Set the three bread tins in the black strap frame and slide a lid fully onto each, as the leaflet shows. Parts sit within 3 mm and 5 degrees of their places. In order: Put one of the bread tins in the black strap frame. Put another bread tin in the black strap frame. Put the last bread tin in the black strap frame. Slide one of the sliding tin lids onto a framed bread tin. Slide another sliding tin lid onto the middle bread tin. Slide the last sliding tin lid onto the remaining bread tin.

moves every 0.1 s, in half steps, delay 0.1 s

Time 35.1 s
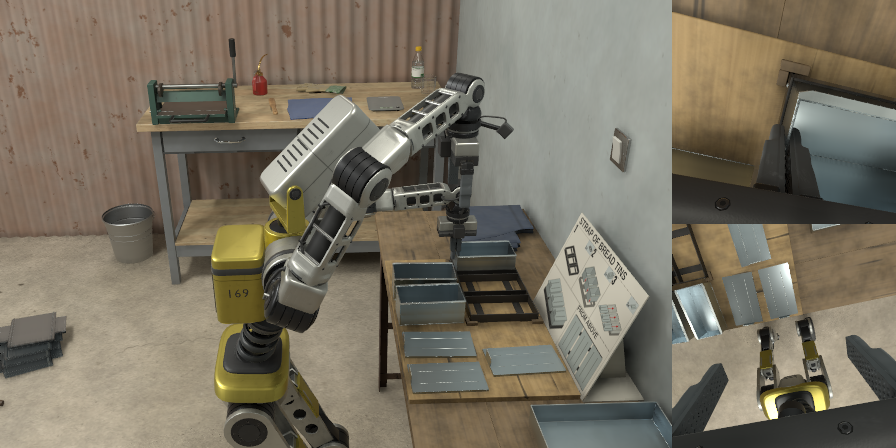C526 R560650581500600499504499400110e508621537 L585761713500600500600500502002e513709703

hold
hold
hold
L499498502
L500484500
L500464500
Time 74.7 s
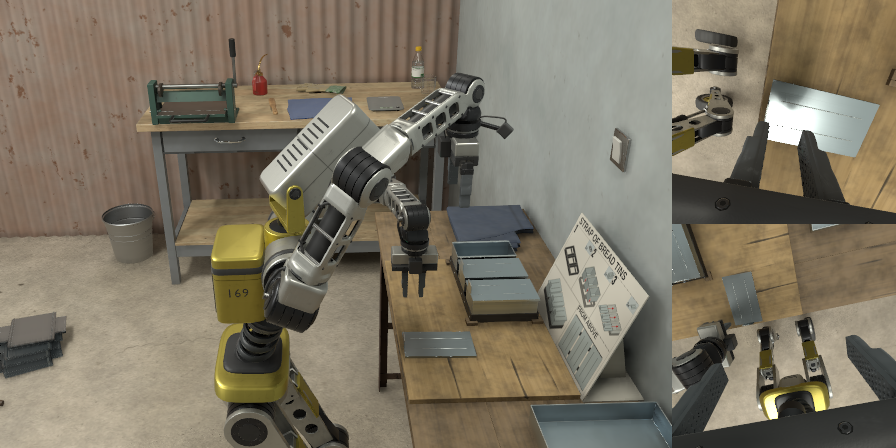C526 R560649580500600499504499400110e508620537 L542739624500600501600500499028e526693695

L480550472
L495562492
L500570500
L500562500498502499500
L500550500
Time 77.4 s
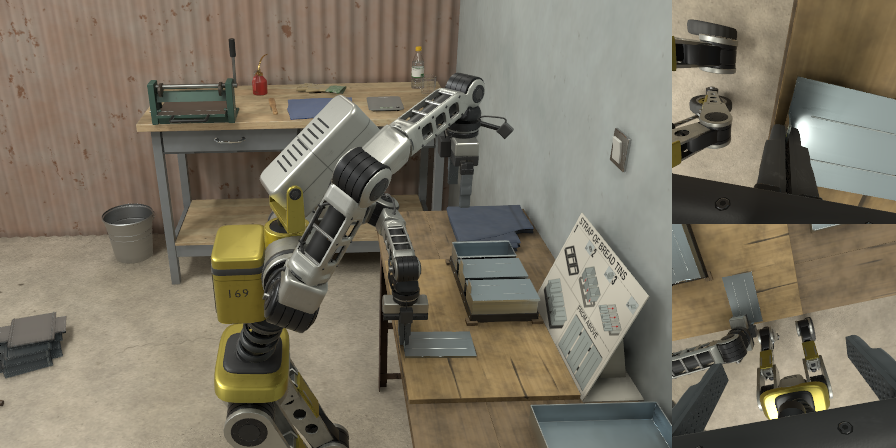C526 R560650581500600499504499400110e508620537 L538770619500600500600500499001e527709690

L501434503
L499412508
L499402525
L500408547
L500428570500498500500
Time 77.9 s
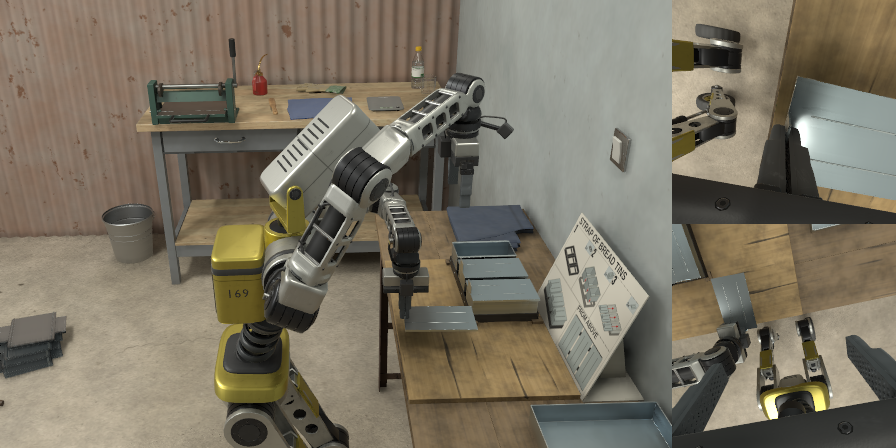C526 R560650580500600500504499400110e508620537 L538749622500600500600500499001e527700693

L500450589
L501474603500496500500
L502488607
L499498608502496501500
L499500608
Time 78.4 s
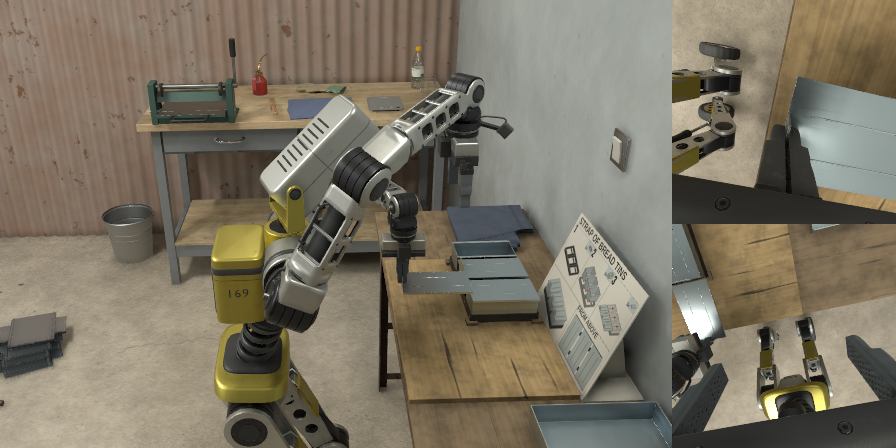C526 R560650581500600500504500400110e508621537 L538740648500600499600500501001e509693711

L501500609500498500500
L500500611501496498500
L500500611
L501498609502496501500
L501498609
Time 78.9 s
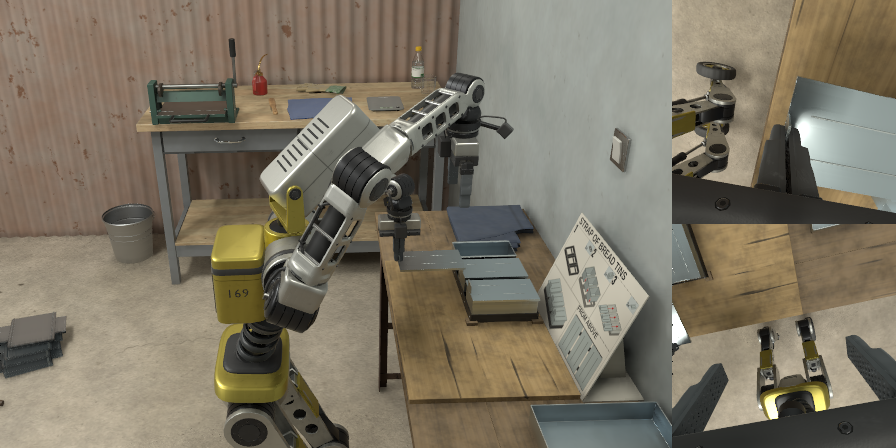C526 R560650581500600500504500400110e508621537 L538740677500600500600500504001e483689721

L500500606500496500500
L500504606
L500508600503498499500
L501522575503498499500
L500538547
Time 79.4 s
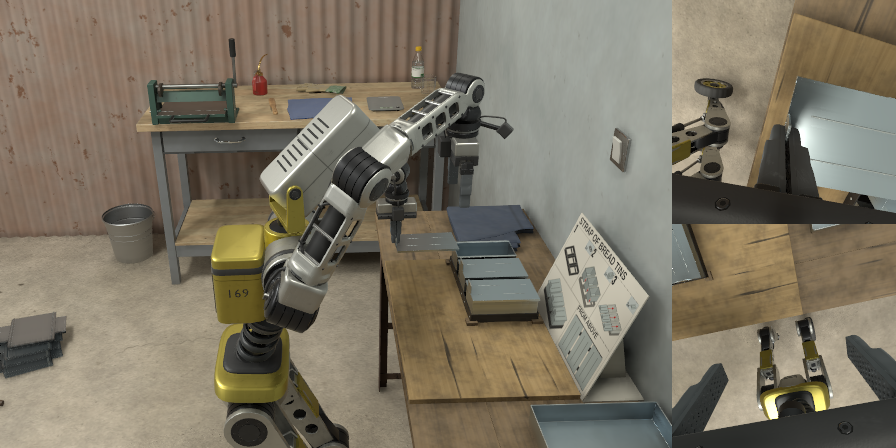C526 R560650581500600500504499400110e508620537 L539741705500600500600500507001e469686722

L500542523
L501536509
L501522503
L500508500
hold
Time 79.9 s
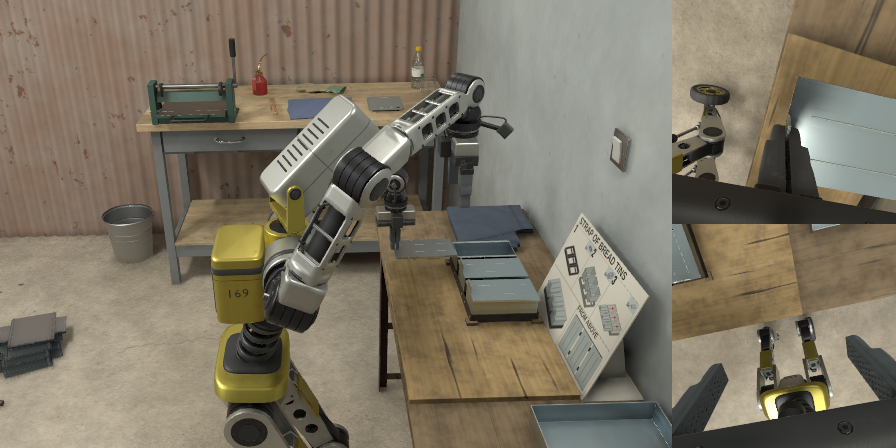C526 R560650581500600499504499400110e508620537 L539750710500600500600500507001e468686722

hold
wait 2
L504504499
L509510499499498497500
L511514500
L511512500
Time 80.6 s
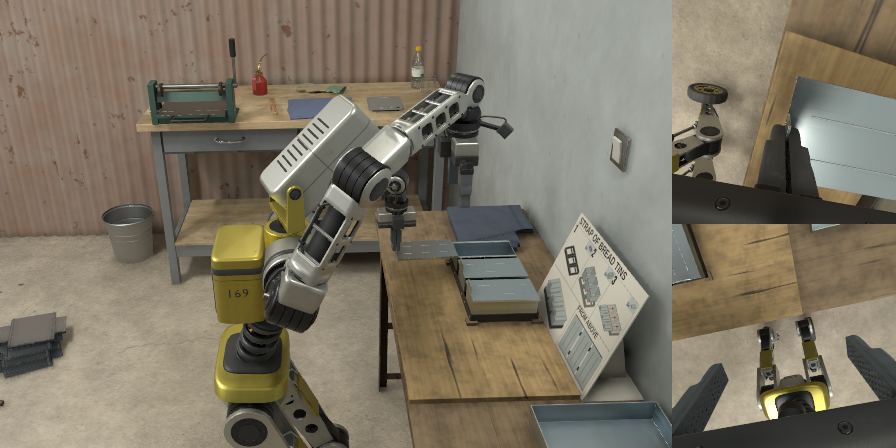C526 R560650581500600499504499400110e508620537 L540751710501600500600499508001e469687722

L512508502
L512502507
L514500507500502500500
L514498507500504500500
hold
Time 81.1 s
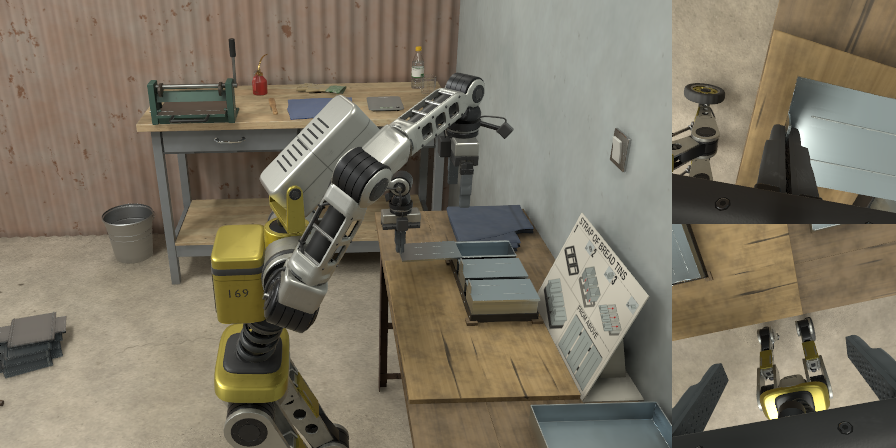C526 R560650581500600499504499400110e508620537 L543753711501600500600499507001e472688722

hold
hold
hold
L518500504500502500500
L538498507500504500500
L559498507500504500500
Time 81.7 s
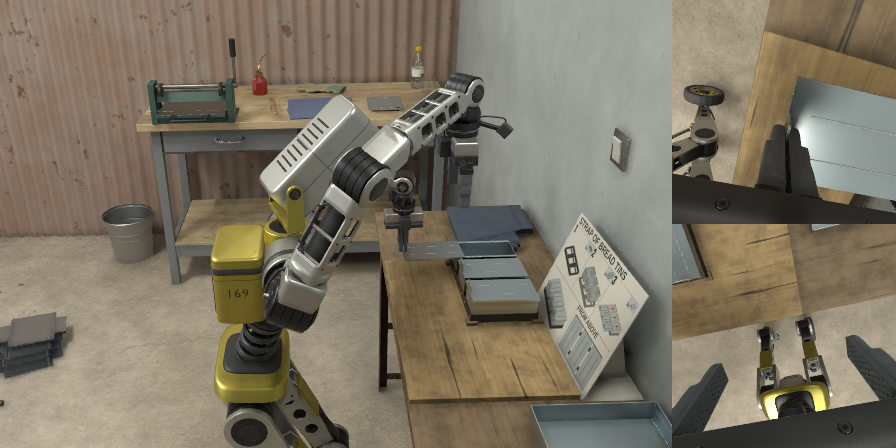C526 R560649580501600499504499400110e508620537 L546753712500600500600500505001e474688722

L575498506501504498500e572512490
L585498505e580508484
L590498505
L590498503
L589498502
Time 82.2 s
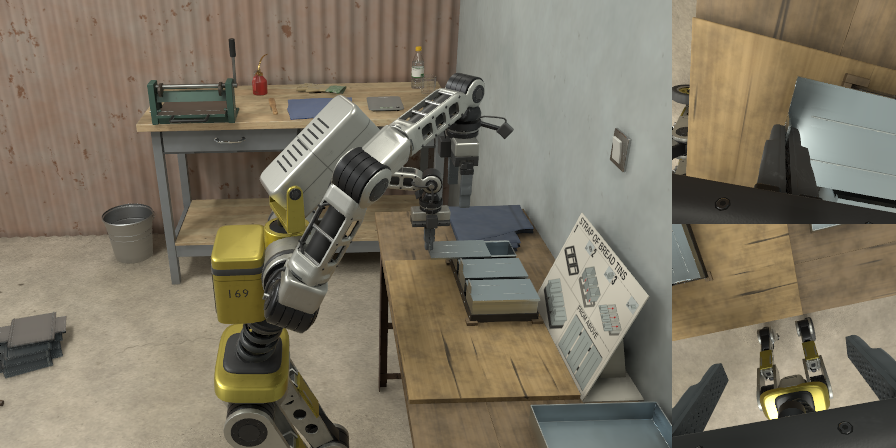C526 R560650580501600499504499400110e508621537 L567752713500600500600500503001e493692718

L576498502503500499500
L561498501
L542500500
L525500501
L513498500
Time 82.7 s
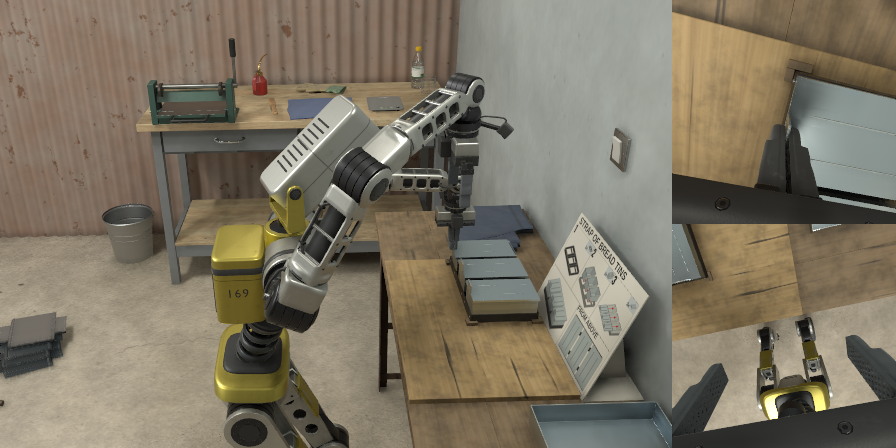C526 R560650581500600499504499400110e508621537 L583752713500600500600500503001e511694709

hold
hold
hold
L500500500500502500527
hold
L500500500500500500500
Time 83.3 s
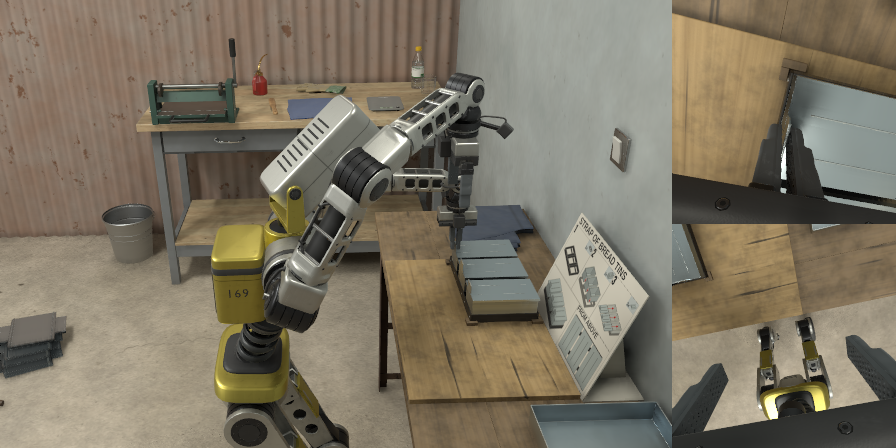C526 R560650581500600499504499400110e508621537 L584752713500600500600500502022e512694708

hold
L500494500
L500480500
L497458501
L495434502500500500503
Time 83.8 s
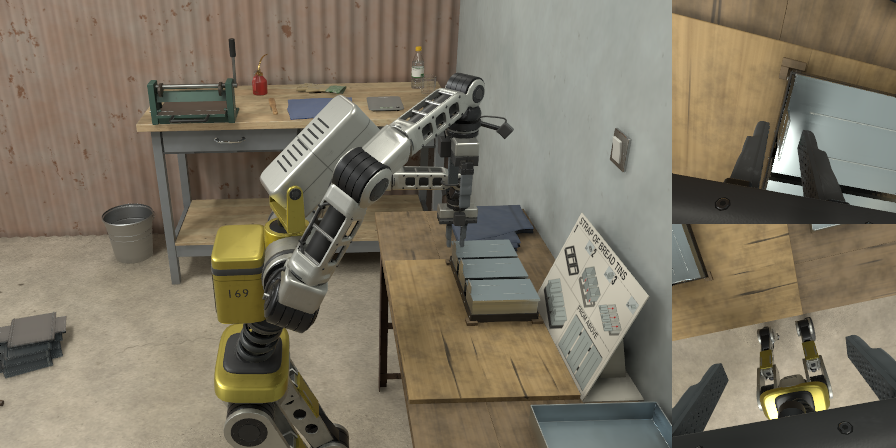C526 R560650581500600499504499400110e508621537 L584749713500600501600500503028e512693708

L478426507500500500524
L453432517
L432446529500500500526
L422456533
L420464533499500502523
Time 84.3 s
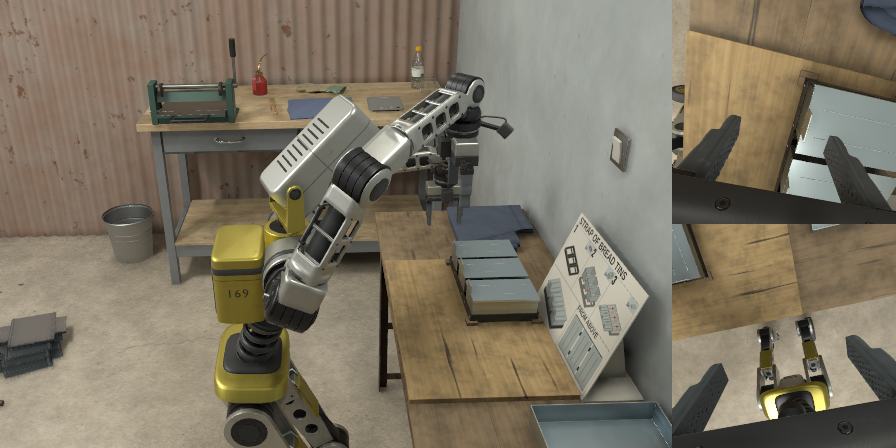C526 R560650581500600499504499400110e508621537 L573732718501600501600499502078e504688714

L423466530
L436472524499500502509
L455480518
L475490510
L490496505
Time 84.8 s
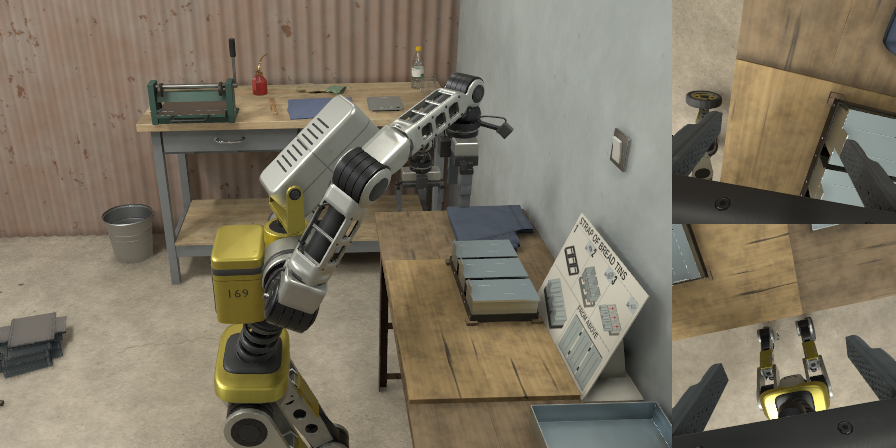C526 R560650581500600499504499400110e508621537 L557725724500600501600500503110e487686720

hold
hold
hold
hold
hold
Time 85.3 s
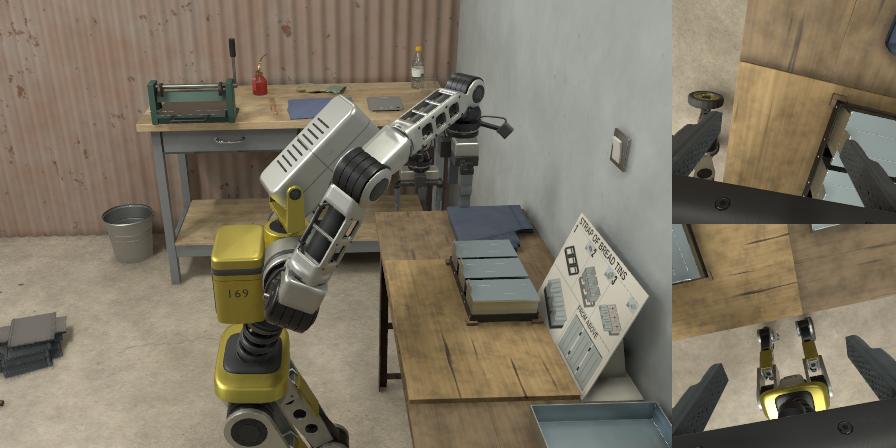C526 R560650581500600499504499400110e508621537 L556725725500600501600500502110e486686720

hold
hold
hold
hold
hold
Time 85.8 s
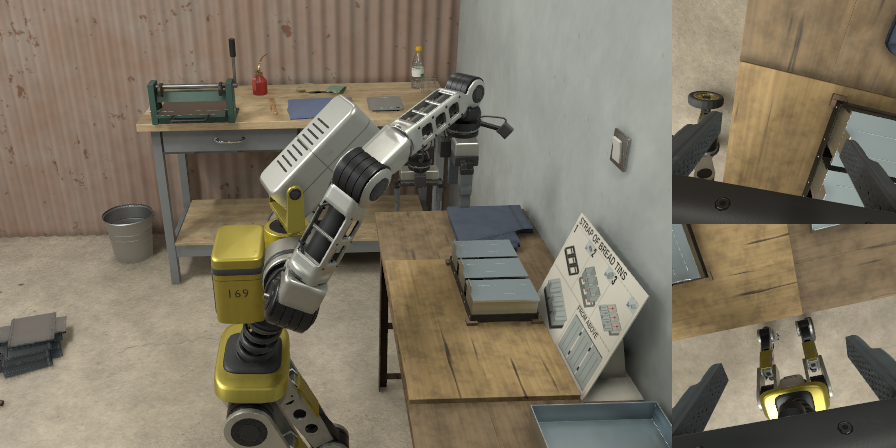C526 R560650581500600499504499400110e508621537 L556725725500600501600500503110e486686720

done
